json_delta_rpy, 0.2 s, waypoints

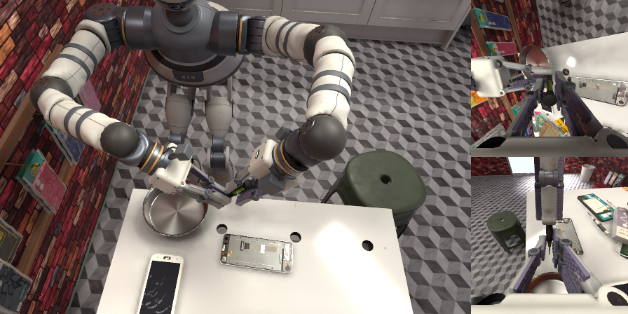R 537 149 111, 14 83 -53, 99 -15 2, 11. L 541 186 149, -6 -53 -84, 15 83 -54, 19. Camera 891 196 745, -59 -3 -81, -8 100 2

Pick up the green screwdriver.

{"right": {"position": {"x": -0.1, "y": -0.3, "z": 0.1}, "grip": 0.00}, "left": {"position": {"x": 0.1, "y": -1.0, "z": -1.0}, "rotation": {"roll": 0.1, "pitch": 0.0, "yaw": 0.0}}}
